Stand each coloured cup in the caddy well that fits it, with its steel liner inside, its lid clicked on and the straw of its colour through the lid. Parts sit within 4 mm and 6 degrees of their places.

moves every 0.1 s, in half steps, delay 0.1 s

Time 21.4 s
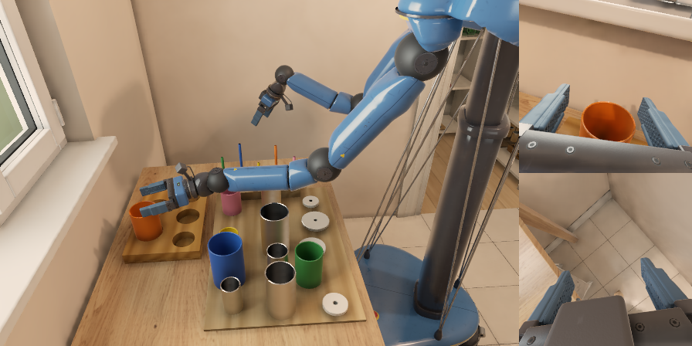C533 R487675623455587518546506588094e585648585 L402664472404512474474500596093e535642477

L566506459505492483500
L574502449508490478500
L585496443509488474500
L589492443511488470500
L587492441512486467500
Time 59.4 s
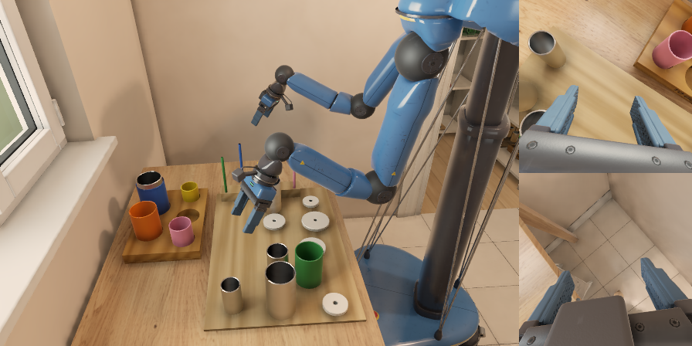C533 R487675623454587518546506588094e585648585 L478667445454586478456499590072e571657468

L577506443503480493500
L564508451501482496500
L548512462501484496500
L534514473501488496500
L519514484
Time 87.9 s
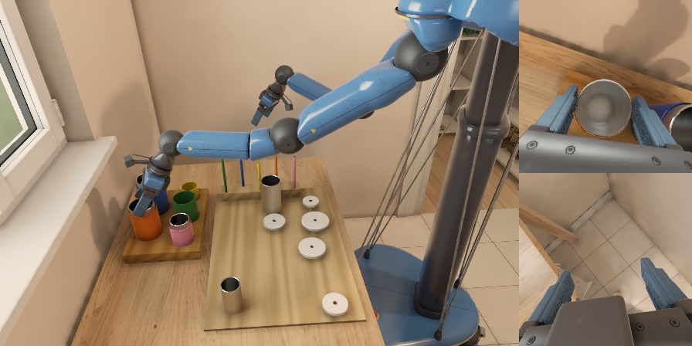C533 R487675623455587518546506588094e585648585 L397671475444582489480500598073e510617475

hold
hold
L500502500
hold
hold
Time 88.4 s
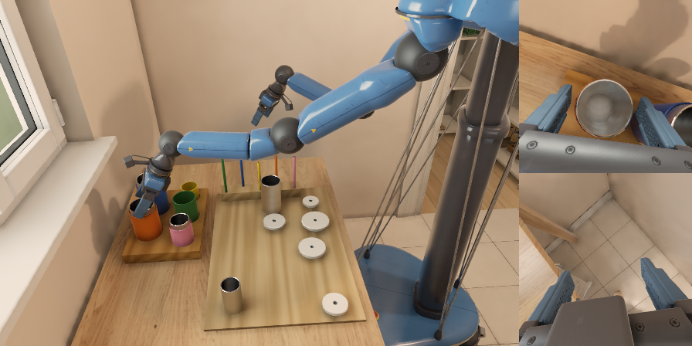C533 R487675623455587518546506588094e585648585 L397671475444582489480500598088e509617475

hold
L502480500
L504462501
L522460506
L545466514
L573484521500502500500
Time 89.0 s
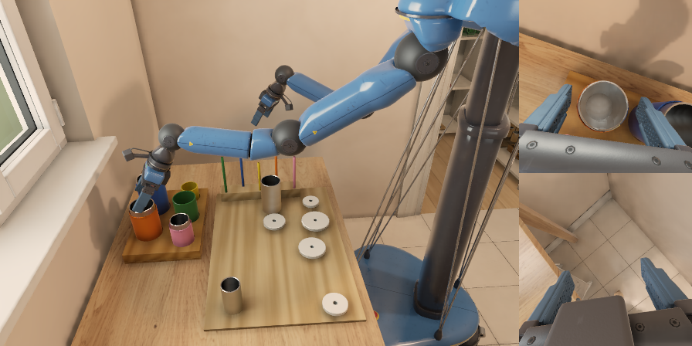C533 R487675623455587518546506588094e585648585 L399665475444582489480500598088e512620475

L594504525500504498492
L603512527499504496500
L601510530500504498500
L603506529500504498500
L603502529499506496500
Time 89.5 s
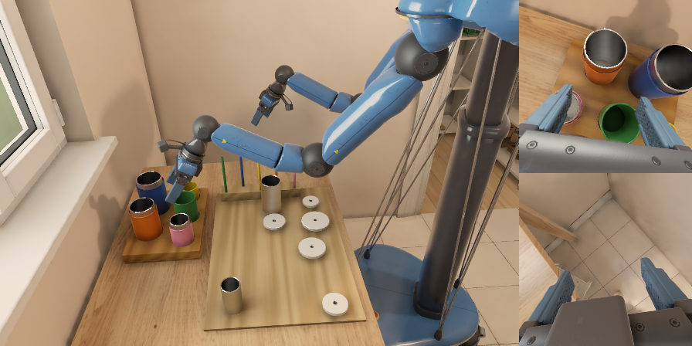C533 R487675623455587518546506588094e585648585 L426664483444583491484500599080e536643477

L603498529501506496500
L603496529501504496500
L603496527499506496500
L603498527499508496500
L603500529501508496500
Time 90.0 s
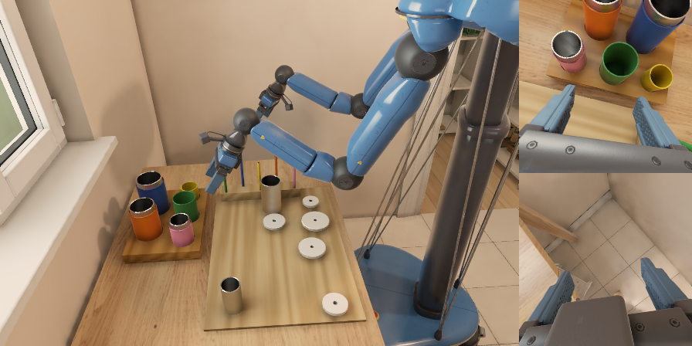C533 R487675623455587518546506588094e585648585 L452663490446584494489500599080e553651477

L604500531501508496500
L600502536499510496500
L595504541500514498500
L585506541500514498500
L570510538502512498500
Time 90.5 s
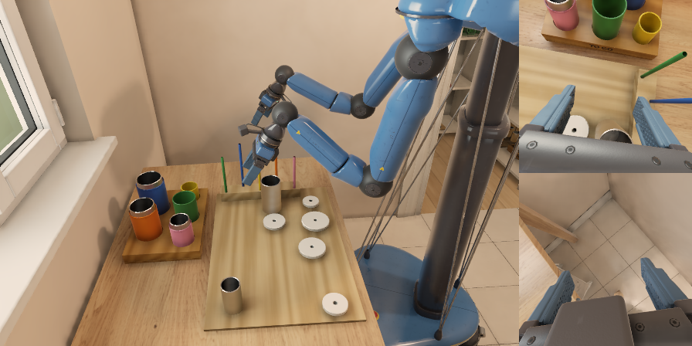C533 R487675623455587518546506588094e585648585 L480663500447585499499500600080e573657475

L553512531502512498500
L537514524500510498500
L521514516500506498500
L512512508
hold
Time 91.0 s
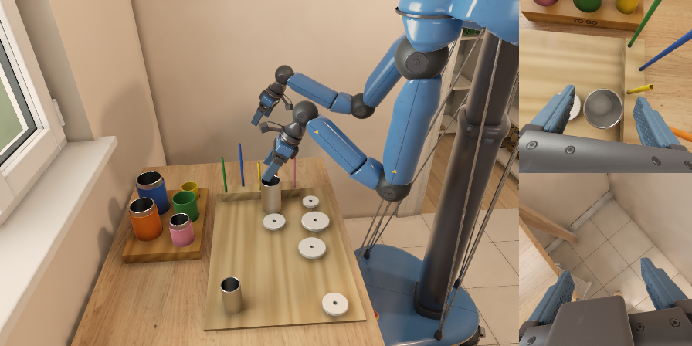C533 R487675623454587518546506588094e585648585 L493666507448586504508500600080e583658471

hold
L500500500
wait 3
L500500500
hold
hold
L500512498
L500526498
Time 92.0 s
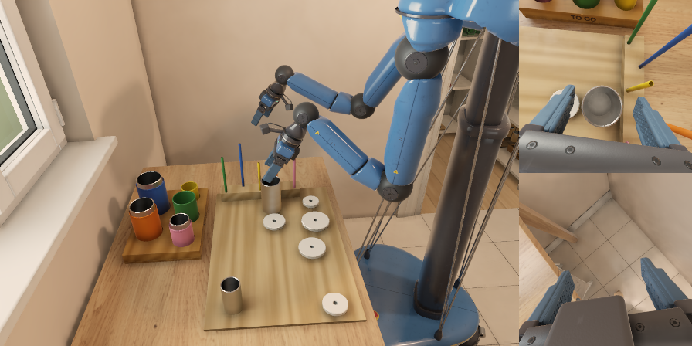C533 R487675623455587518546506588094e585648585 L494668507449586504508500600080e584658470

L502528500
L502524500500502500500
L500520500
L500518500500500500460
L500514500500500500460
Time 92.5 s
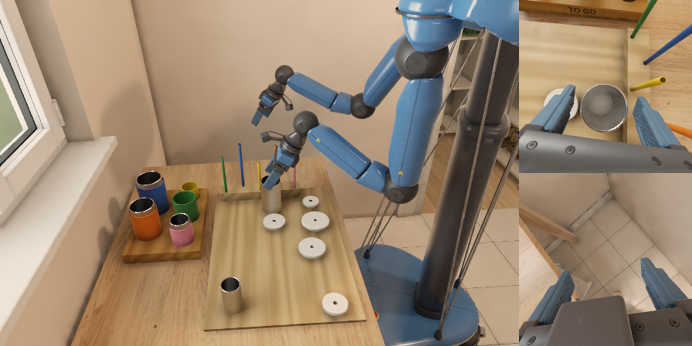C533 R487675623454587518546506588094e585648585 L494674507449586504509500600080e587658469

L500508500500500500460
hold
L502500500500500500460
L502500500500500500490
L500500500500500500490
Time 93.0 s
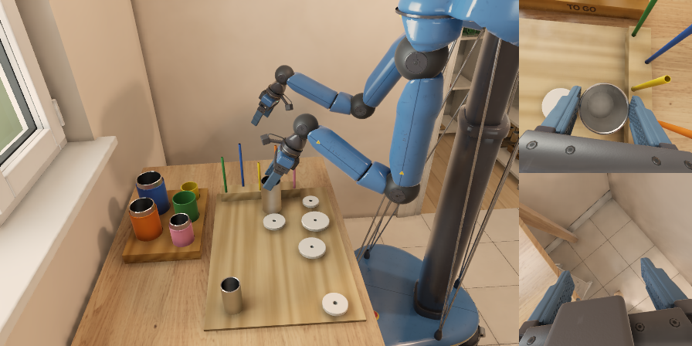C533 R487675623455587518546506588094e585648585 L494676507449586504509500600065e587658468

L500500500500500500490
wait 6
L500486500
L496470499
L482456499500496500500
L465446496500494500500
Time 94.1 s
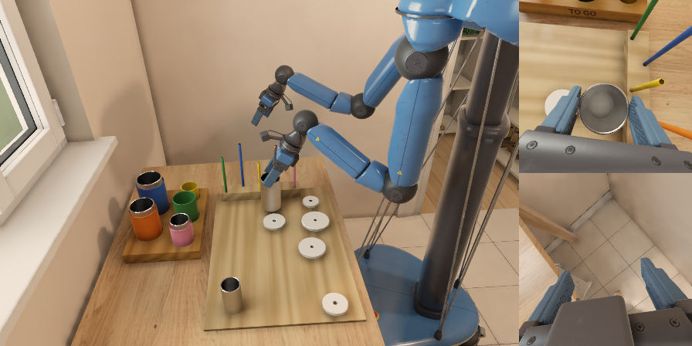C533 R487675623455587518546506588094e585648585 L493672507449586504508500600065e586658469

L442440493500492500500
L422440488500490500500
L415440481500488500500
L414440478500488502500
L414444476500488502500
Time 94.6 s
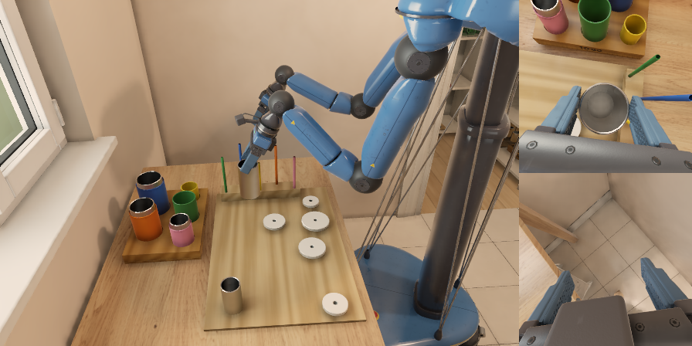C533 R487675623455587518546506588094e585648585 L474656504449586500499500600065e565655479

L412450474500488500500
L407460473500488500500
L402472476500490502500
L400482478500492502500
L401486480500492502500
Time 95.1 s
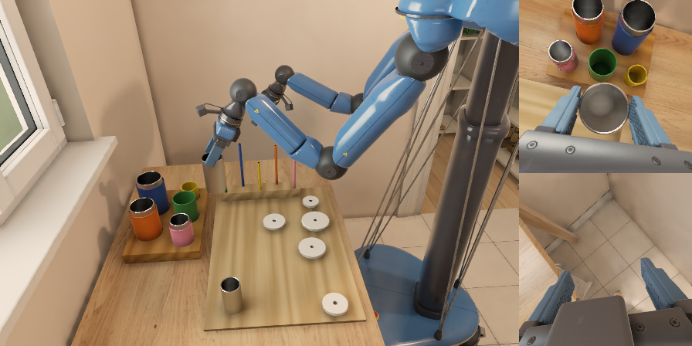C533 R487675623454587518546506588094e585648585 L447645497449586494489500599065e540645483

L411490482498492502500
L426492485
L445500488500498502500
L462508493
L479514496500498500500
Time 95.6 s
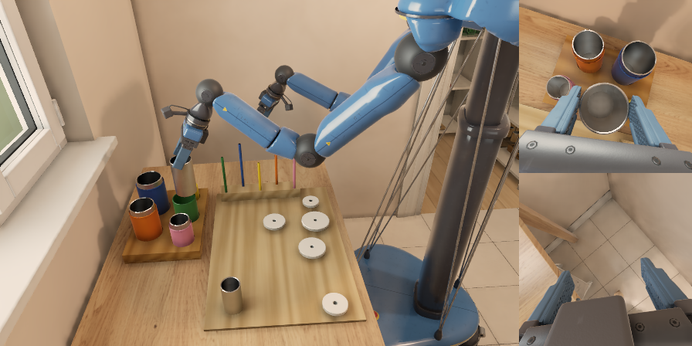C533 R487675623455587518546506588094e585648585 L427644492449586492484500599065e525634483

L492512500
hold
L502502502
hold
hold
L502506500
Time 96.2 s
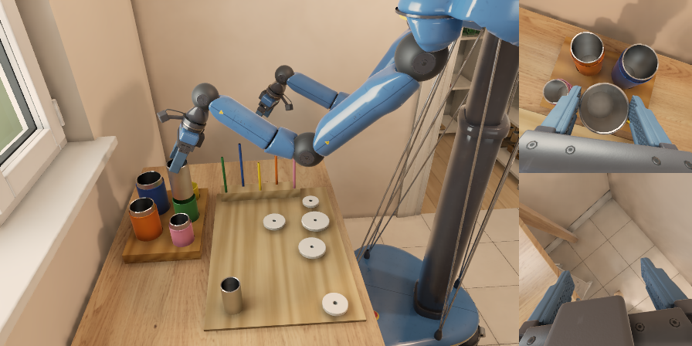C533 R487675623455587518546506588094e585648585 L424647492449586491483500599065e524633483

L502514500500500502500
L502516500
L500514500
L502512500
L502510500
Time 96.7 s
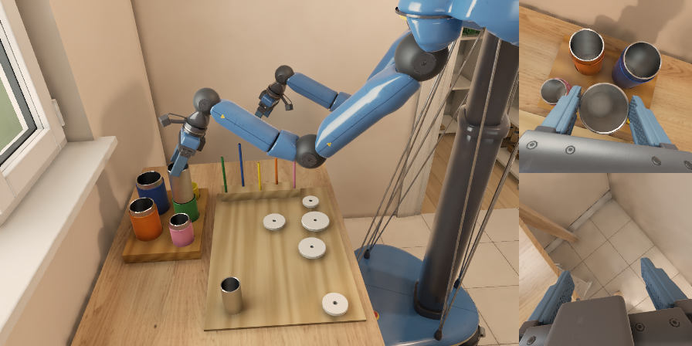C533 R487675623455587518546506588094e585648585 L424650492449585491483500599065e525634482

hold
hold
hold
hold
L500510500
L500526500
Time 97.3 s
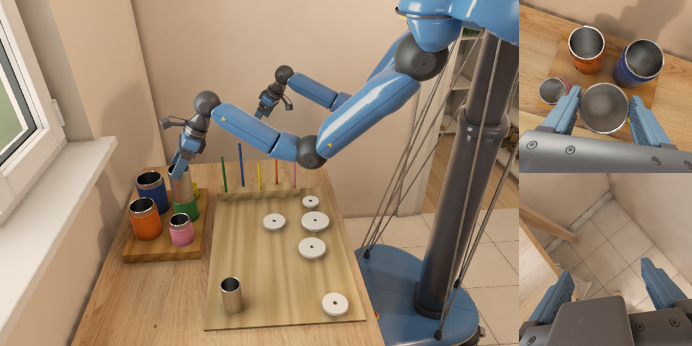C533 R487675623455587518546506588094e585648585 L425652492449585491483500599065e526635482

L502540500
L500546500
L500554500
L500556500
L500548500
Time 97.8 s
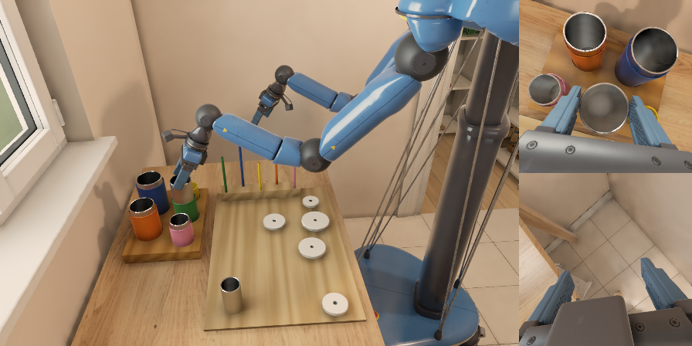C533 R487675623455587518546506588094e585648585 L424665492449585491483500599065e530638481

L500540500500500500500
L502528500
L502518500500500500515
L500512500
L500506500
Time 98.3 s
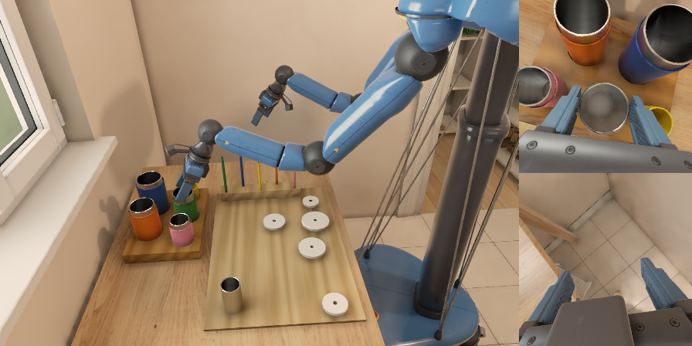C533 R487675623455587518546506588094e585648585 L424674492449586491483500599065e531639481

hold
hold
hold
hold
hold
hold
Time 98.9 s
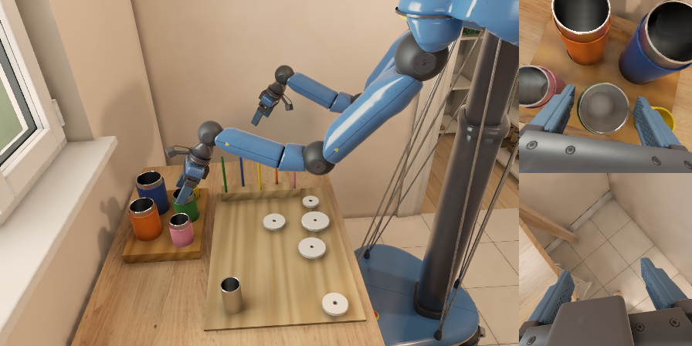C533 R487675623455587518546506588094e585648585 L424675492449586491483500599080e531639481

L502482500
L503462495
L510454480500496500500
L522460457500492500500
L536482430500488500500
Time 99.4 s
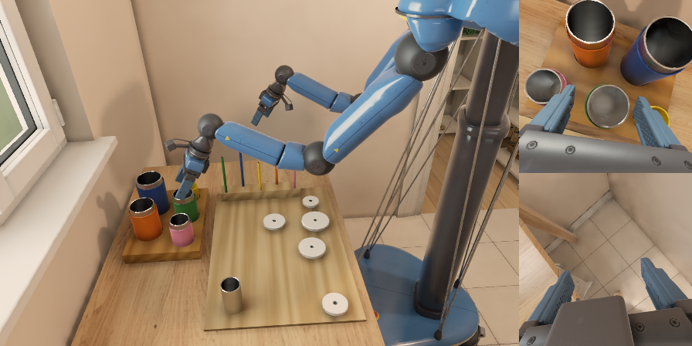C533 R487675623455587518546506588094e585648585 L427666487449585490480500598080e532640479

L546502408500484498484
L550508399500482498500
L552508399500480500500
L550508399500480500500
L550506399500480500500
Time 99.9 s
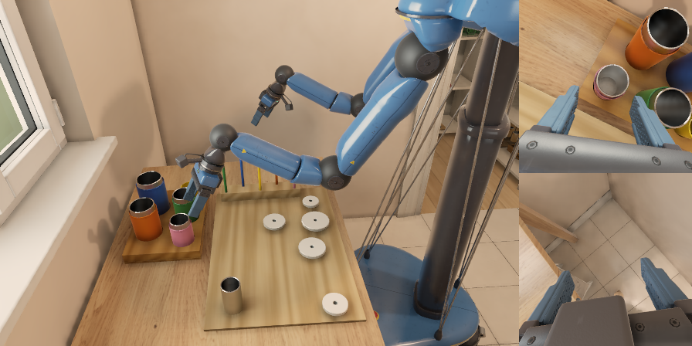C533 R487675623454587518546506588094e585648585 L439667463451586482465500594064e541646472

L551510401500478500500
L550514401498478498500
L550516401498478498500
L550516401500476500500
L550512399500476500500
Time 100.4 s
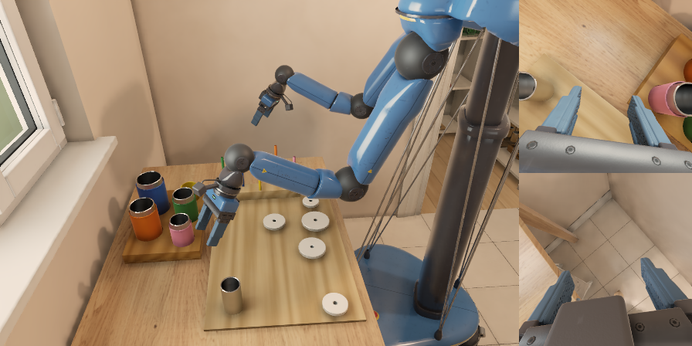C533 R487675623454587518546506588094e585648585 L453671435456586473447500585064e551651464

L550508401500476500500
L544502412498478500500
L537500428498482500500
L528502444500486500500
L520508457500490498500
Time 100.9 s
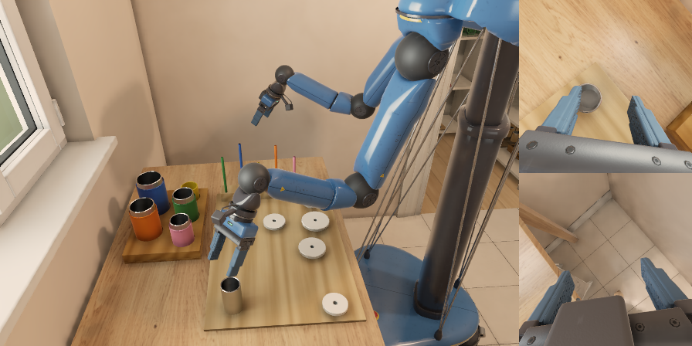C533 R487675623454587518546506588094e585648585 L465672411462586465431499573064e556652459

L512510475498494498500
L506512491
L504508497500498500500
hold
hold
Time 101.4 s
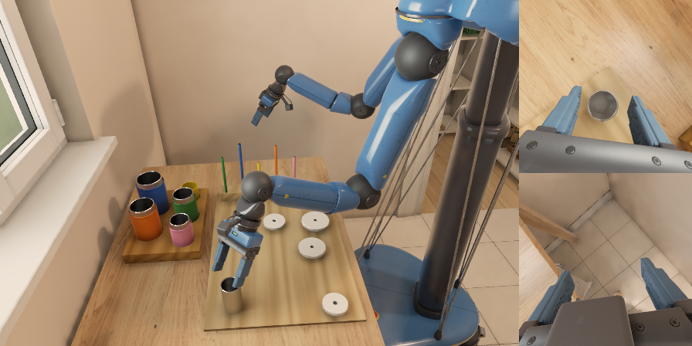C533 R487675623455587518546506588094e585648585 L468675407464586463428500569064e558653458

hold
L500512500
L498524498
L500526498
L502524500
L502522502
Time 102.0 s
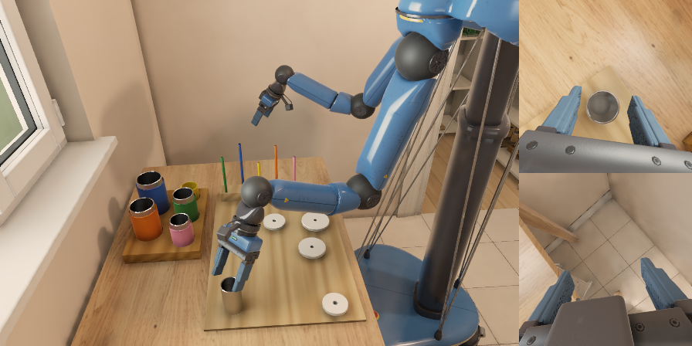C533 R487675623455587518546506588094e585648585 L467680406464586463428500569064e559653458

L500518500500500500460
L500512500500500500460
L500506500500500500460
L500502500
hold
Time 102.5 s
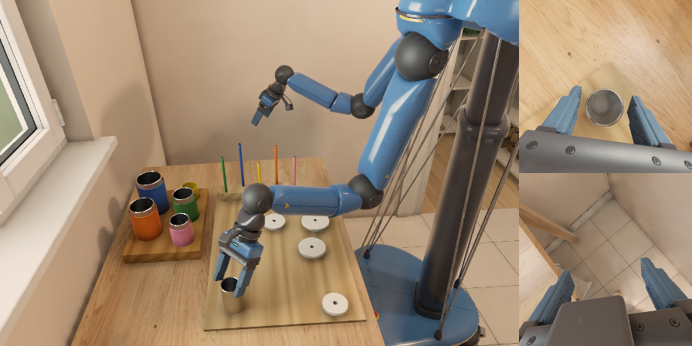C533 R487675623455587518546506588094e585648585 L467683406465586463428500569064e559653459

L500500500500500500460
L500500500500500500490
L500500500500500500490
L500500500500500500490
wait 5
L500486502
L498474509500502500500
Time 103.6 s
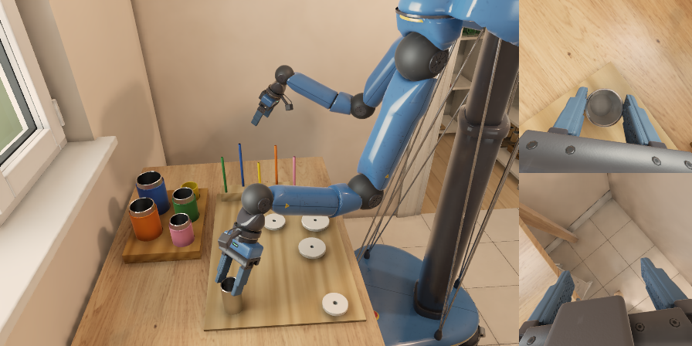C533 R487675623454587518546506588094e585648585 L468683407465586463428500569049e559653459

L493468530500508500500
L490470553500512500500
L484476578500516500500
L479484595500522500500
L477488602500524500500
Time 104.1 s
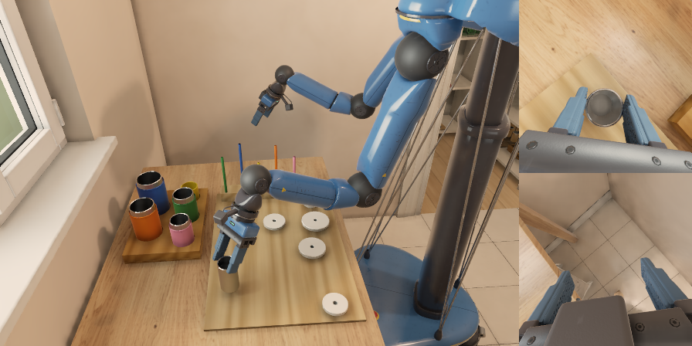C533 R487675623455587518546506588094e585648585 L464676421461586467436500577049e559654461

L477488602502524500500
L477486602502524500500
L477484602500524502500
L477480602500522502500
L478478602502522500500
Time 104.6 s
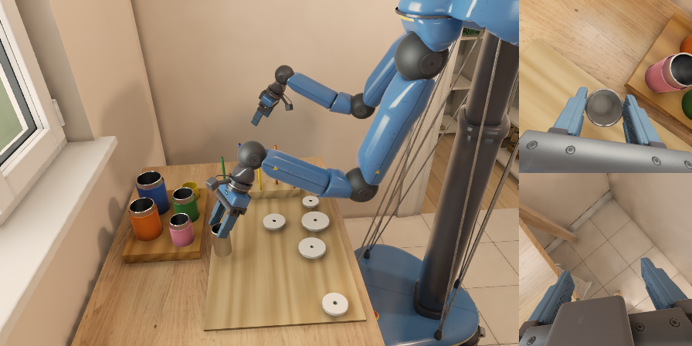C533 R487675623455587518546506588094e585648585 L457672452453585477457500590049e558654469

L481478603502524500500
L483480603500524500500
L485482603500522500500
L485482603500522500500
L480482601502522500500
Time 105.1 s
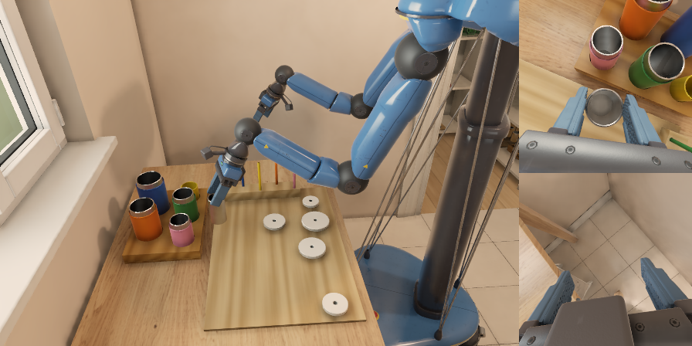C533 R487675623455587518546506588094e585648585 L453667478450586487475501597049e553652474

L472480601502522500500
L461478595500518500500
L449478587500516500500
L438478579502514500500
L432478570502510502500
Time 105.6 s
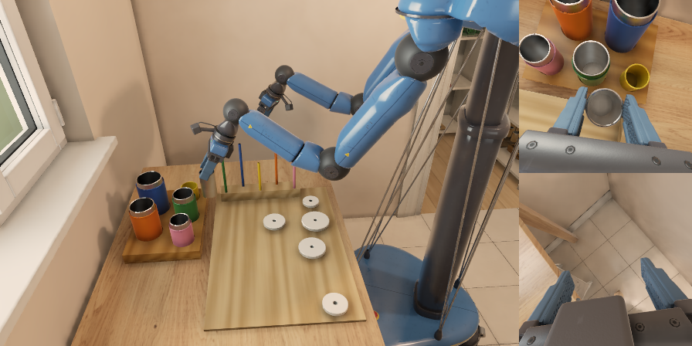C533 R487675623455587518546506588094e585648585 L442662505449586496493501600049e542646483

L433482557500506502500
L439490544500504502500
L453500529
L465508519500502500500
L479512510500502500500
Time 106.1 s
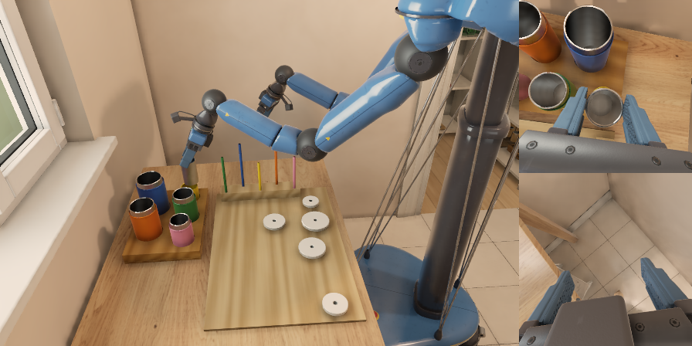C533 R487675623455587518546506588094e585648585 L426660518449586499498500600049e528634491

L493510503
L500506500
hold
hold
L500506498
L500514498
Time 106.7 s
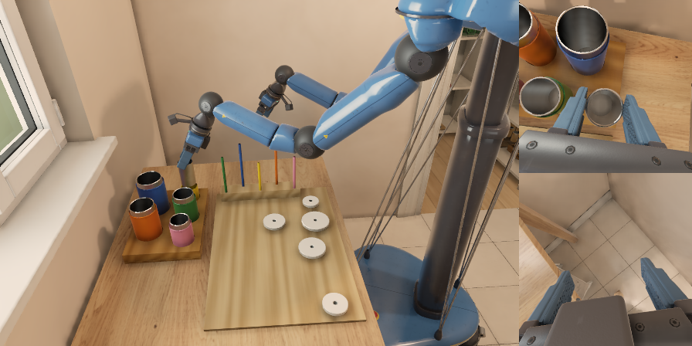C533 R487675623455587518546506588094e585648585 L424662519449586499498500600049e526632492

L500518498
L500516498
L502512500
L502510500
hold
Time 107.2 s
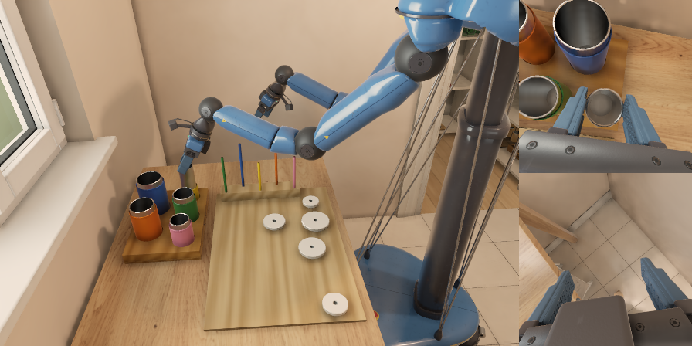C533 R487675623455587518546506588094e585648585 L424666518449586499498500600049e527633492

L500500500
hold
hold
L500510500
L502524500
L502538500
